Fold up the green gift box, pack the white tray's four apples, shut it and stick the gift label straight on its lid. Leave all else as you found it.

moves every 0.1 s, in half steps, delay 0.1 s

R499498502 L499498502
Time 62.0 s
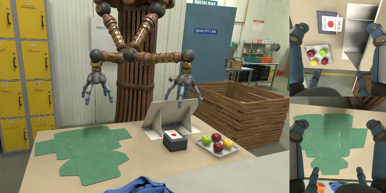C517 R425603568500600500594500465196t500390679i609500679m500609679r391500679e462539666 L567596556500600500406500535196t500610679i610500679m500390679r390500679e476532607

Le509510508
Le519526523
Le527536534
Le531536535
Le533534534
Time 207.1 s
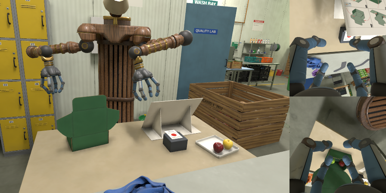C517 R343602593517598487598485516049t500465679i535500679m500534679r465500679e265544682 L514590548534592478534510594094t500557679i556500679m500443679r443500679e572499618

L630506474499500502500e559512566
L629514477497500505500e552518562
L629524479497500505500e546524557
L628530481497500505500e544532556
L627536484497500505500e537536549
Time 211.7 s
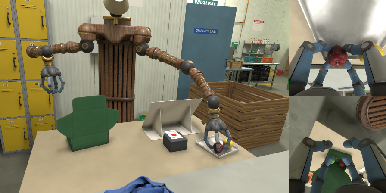C517 R343602593517598488598485516049t500465679i535500679m500534679r465500679e265544682 L624658523518595475533518593056t500535679i537499679m500459679r462500679e587553636

hold
hold
hold
L495484506
L495472510
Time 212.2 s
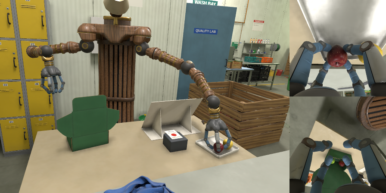C517 R343602593517598488598485516049t500465679i535500679m500534679r465500679e265544682 L624658524518595475533518593055t500534679i537499679m500460678r462500678e587553636

L491456513
L488444516e520464519
L478426519e525450522
L467416522e526444526
L450410523501500502500e523444529
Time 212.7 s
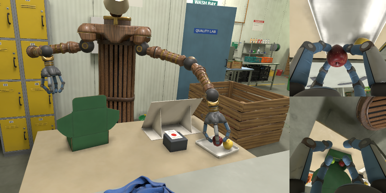C517 R343602593517598488598485516049t500465679i535500679m500534679r465500679e265544682 L621646527519595475533518593055t500534679i537499679m500460678r462500678e593544643

L434412524503502503500e517442522
L414418521504502505500e511444516
L399422519504500507500e506452505
L390426516504500507500e499456498
L384432515504500505500e495456489
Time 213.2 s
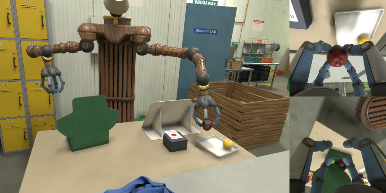C517 R343602593517598488598485516049t500465679i535500679m500534679r465500679e265544682 L601623533516596476533518593055t500534679i537499679m500460678r462500678e599528650

L379436513504500507500e491458482
L377442515504500507500e487464477
L375444514504500507500e483466470
L373450514504500507500e482476466
L372450512504502507500e478478461
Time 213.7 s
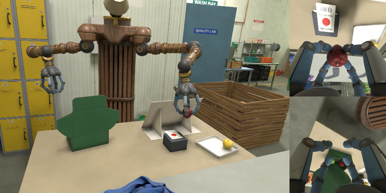C517 R343602593517598488598485516049t500465679i535500679m500534679r465500679e265544682 L568606537512597479532516593055t500534679i537499679m500460678r462500678e597516647

L373454514504502507500e472474454
L372458517504500507500t500486494i478500491r520501492e469478453
L372460517504500507500e466482449
L370464517505500509500e463486446
L371470521505500509500e461492445
